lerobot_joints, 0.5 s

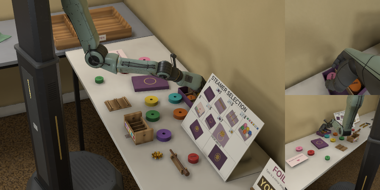R joints 48 11 79 35 -46 10, 593 -349 60, 56 35 -75, 54 -84 0, 30, tips 19 22 149, 20 90 150, 8 52 87, -13 49 77. Torso joints 736. Base. Camera -875 -1869 1390, 49 67 -55, 80 -59 0
{"j1.pos": 47.6, "j2.pos": 10.6, "j3.pos": 79.0, "j4.pos": 35.3, "j5.pos": -46.3, "j6.pos": 9.8, "grip.pos": 26, "thumb_x.pos": 19.1, "thumb_y.pos": 21.9, "thumb_z.pos": 148.5, "index_x.pos": 19.8, "index_y.pos": 90.0, "index_z.pos": 149.5, "middle_x.pos": 8.2, "middle_y.pos": 52.0, "middle_z.pos": 87.3, "ring_x.pos": -13.3, "ring_y.pos": 49.0, "ring_z.pos": 77.1, "t1.pos": 736.0, "forward.pos": 0.0, "left.pos": 0.0, "turn_left.pos": 0.0}

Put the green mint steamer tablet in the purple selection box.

{"j1.pos": 48.0, "j2.pos": 9.8, "j3.pos": 84.2, "j4.pos": 34.3, "j5.pos": -50.5, "j6.pos": 12.1, "grip.pos": 32, "thumb_x.pos": 19.1, "thumb_y.pos": 16.8, "thumb_z.pos": 148.5, "index_x.pos": 18.8, "index_y.pos": 96.1, "index_z.pos": 149.5, "middle_x.pos": 8.2, "middle_y.pos": 52.3, "middle_z.pos": 89.1, "ring_x.pos": -13.1, "ring_y.pos": 48.5, "ring_z.pos": 79.1, "t1.pos": 736.0, "forward.pos": -0.1, "left.pos": 0.0, "turn_left.pos": 0.0}
